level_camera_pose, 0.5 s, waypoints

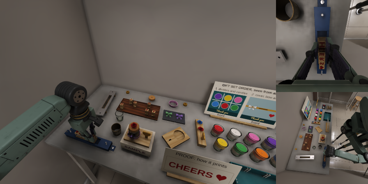R -213 478 285, 0 100 0, -31 0 -95, 18. Base. Camera 538, 0 62 78, 100 0 0
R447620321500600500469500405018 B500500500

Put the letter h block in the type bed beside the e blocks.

R446622321500600500469500405016
